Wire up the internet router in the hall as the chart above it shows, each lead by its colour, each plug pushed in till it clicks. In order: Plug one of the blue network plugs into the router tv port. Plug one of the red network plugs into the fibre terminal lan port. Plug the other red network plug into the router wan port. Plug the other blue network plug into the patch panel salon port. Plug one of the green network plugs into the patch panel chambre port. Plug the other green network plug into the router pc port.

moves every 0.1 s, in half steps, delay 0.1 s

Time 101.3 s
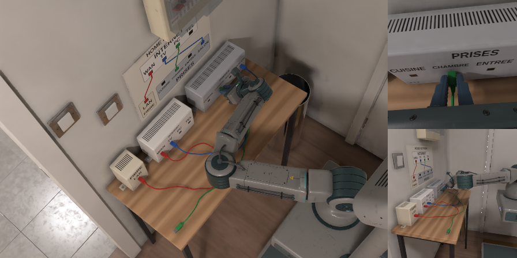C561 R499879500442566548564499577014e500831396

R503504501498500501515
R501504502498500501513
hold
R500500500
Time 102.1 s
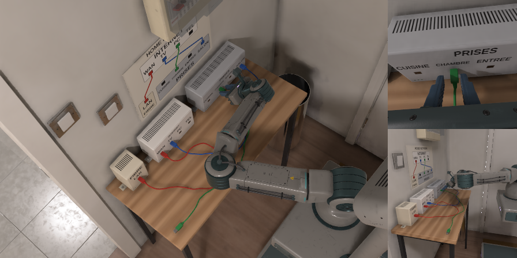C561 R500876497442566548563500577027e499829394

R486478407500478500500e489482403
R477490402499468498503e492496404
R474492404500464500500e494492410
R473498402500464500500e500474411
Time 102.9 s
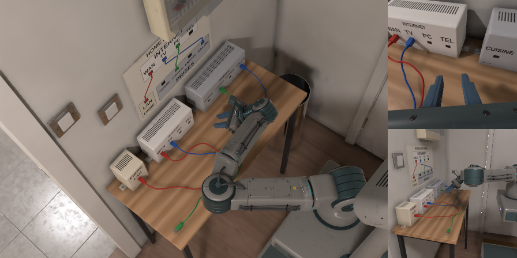C561 R492870456427565521527500596030e497817371

R467504403499464498500e521446414
R468506405498464501500e522450416
R467506403498464501500e523468409
R467508403499464498500e527468409
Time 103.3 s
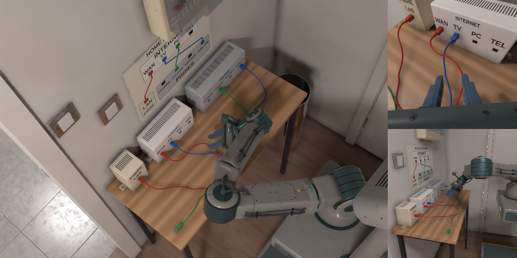C561 R484870435424565501501499600030e500806360

R467508403500464500500e531460416
R468506405498464501500e531472416
R468508405500466500500e533488411
R466510405500466500500e532498414
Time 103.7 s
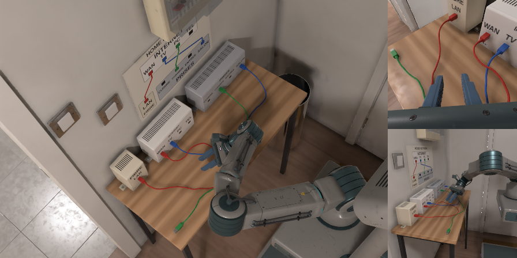C561 R477871413427566481475500597030e504800349

R466508405500464500500e532504418
R467510407500464500500e533506420
R466512405500466500500e533508426
R466512405497466499500e532512432
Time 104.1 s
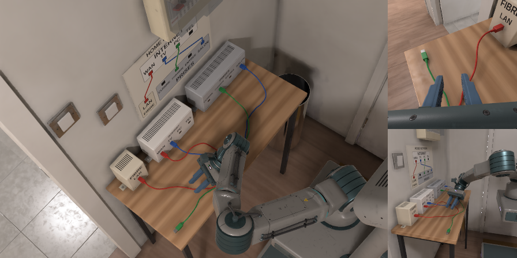C561 R469873392434566463451499587030e509800337

R464514411497464499500e528512442
R464518420500466500500e524512453
R470520441501470502500e513502476
R477520467500476500500e503496496
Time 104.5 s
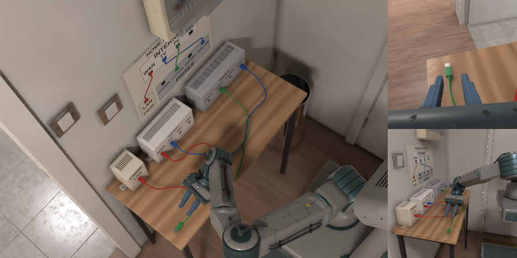C561 R461876373446566447430500571030e513802328

R487514491e502496499
R498506501500496500500e505498493
Re507502488
hold
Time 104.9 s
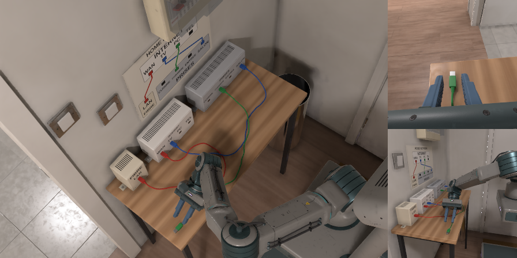C561 R457879368452566442422500563030e512800330

hold
hold
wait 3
R498508496
R494514492500502500500
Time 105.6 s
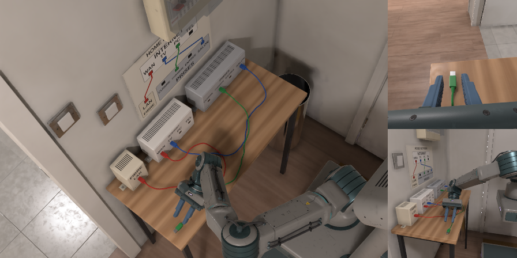C561 R458879368452566442422500563030e512800330

R491528491
R494538496500502500500e502528481
R497540499500504500500e502532481
R500536500e503528483
